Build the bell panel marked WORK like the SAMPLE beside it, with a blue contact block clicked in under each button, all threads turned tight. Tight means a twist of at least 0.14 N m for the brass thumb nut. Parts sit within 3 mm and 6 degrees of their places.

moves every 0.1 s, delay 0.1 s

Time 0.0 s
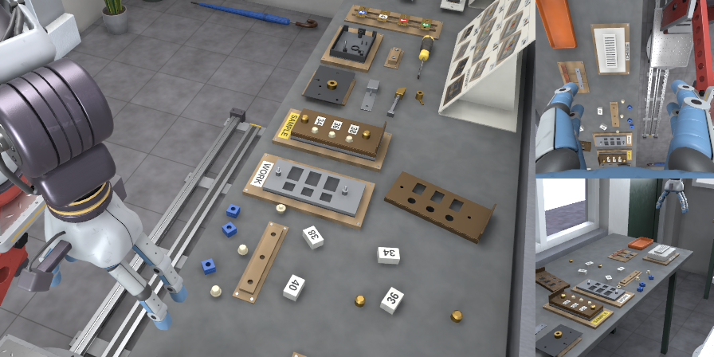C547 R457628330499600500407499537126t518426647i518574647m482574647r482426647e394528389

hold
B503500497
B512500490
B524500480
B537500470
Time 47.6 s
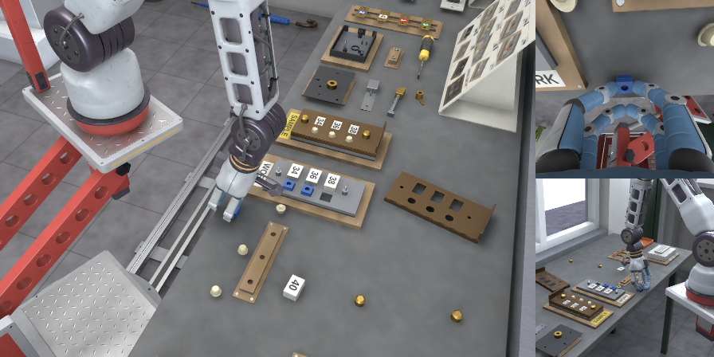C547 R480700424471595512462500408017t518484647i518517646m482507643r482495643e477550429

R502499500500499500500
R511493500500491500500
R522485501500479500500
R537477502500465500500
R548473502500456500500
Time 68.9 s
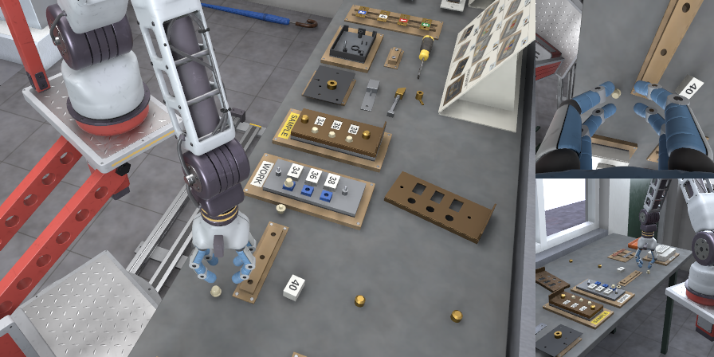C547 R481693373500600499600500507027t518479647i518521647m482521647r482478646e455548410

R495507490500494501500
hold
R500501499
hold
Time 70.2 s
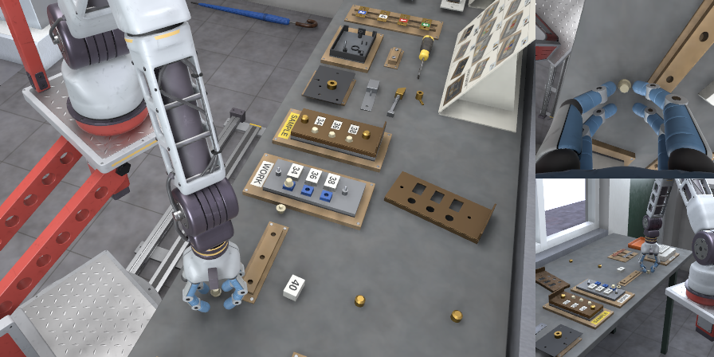C547 R479701370500600500599500515018t518483647i518517647m482517647r482482647e457554404

Rt500505500i500494500m500494500r500505500
Rt500505500i500494500m500494500r500505500
Rt500501500i500499499r500505500
Rt500502500i500497499m500499500r500502500
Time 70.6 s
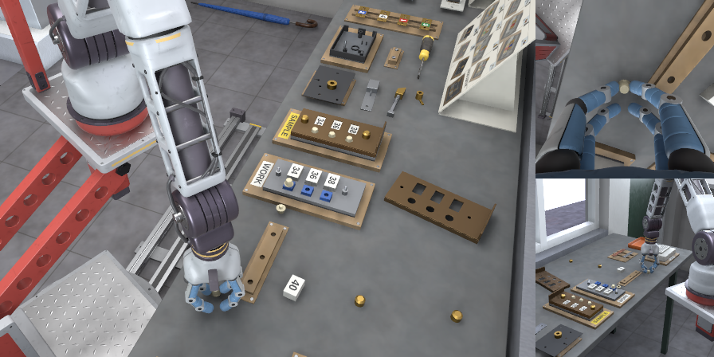C547 R479701370500600500599500515012t518486647i518514648m482511647r482487647e457554404

Rt500506497i500490496m500494497r500505497
Rt500511496i500484494m500488494r500511495
Rt500513494i500480491m500485492r500514493
R501499502m500489495
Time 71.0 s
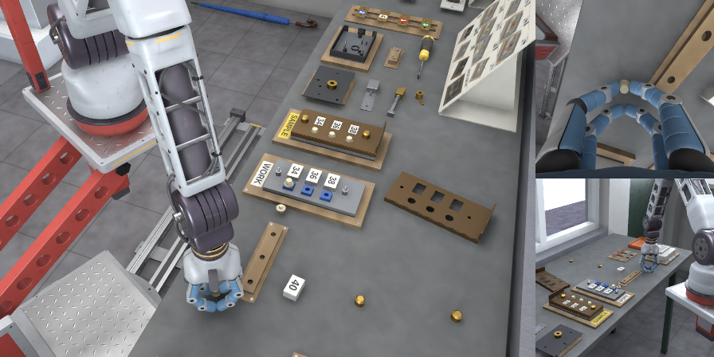C547 R479701370500600500599500515010t518487647i518513647m482505644r482493644e457554404

R508493511r500510496
R518485522i500481492
R529477535m500490495
R537473545
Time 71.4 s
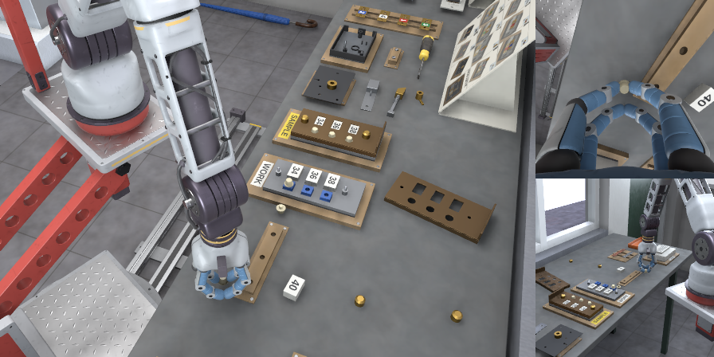C547 R485696378500600500599501515009t518487647i518512647m482505644r482493644e460550412

R541477551
R541485553
R541493552501500499500
R541498552
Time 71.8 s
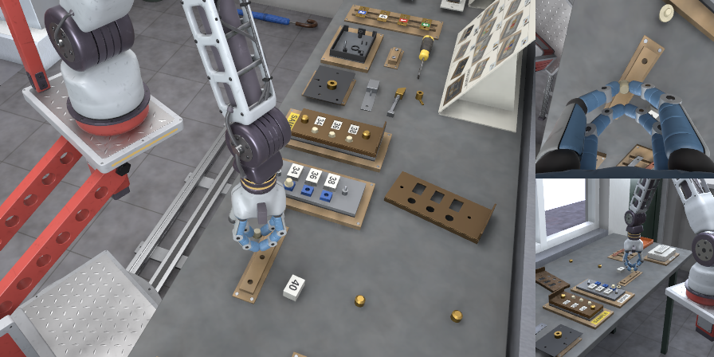C547 R500689397499600499599501515009t518487647i518512647m482505644r482493644e465544424

R542501552
R542502552
R538504548
R532506542
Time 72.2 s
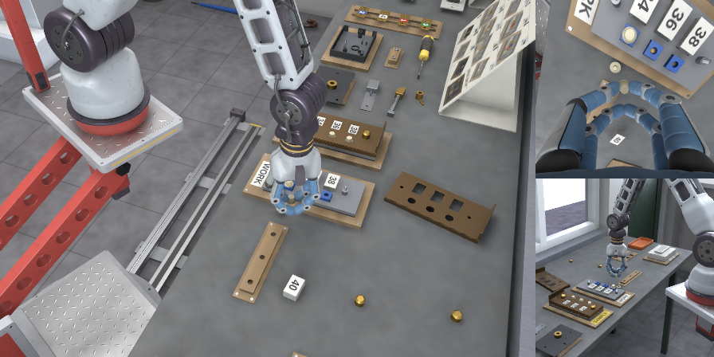C547 R518690420500600499599500515009t518487647i518512647m482505644r482493644e477545440

R521506527
R511504513
R503503503
R501502501
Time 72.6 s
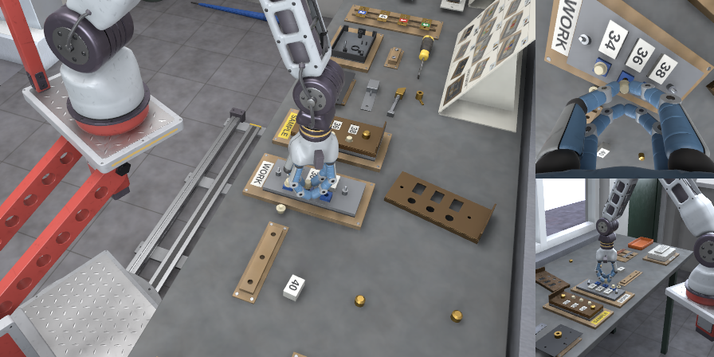C547 R524692428500600500599500515009t518487647i518512647m482505644r482493644e481547444

hold
R500501500
hold
hold
